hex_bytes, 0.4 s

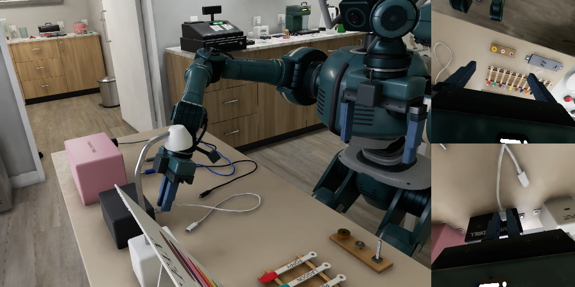R -142 430 673, -33 93 -19, 49 0 -87, 15. L 263 253 552, 0 100 0, 54 0 -84, 110. Base. Camera 484, -2 39 92, 100 6 0

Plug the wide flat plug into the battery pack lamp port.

79D80282A800800800FFF800800800800800800000800800800
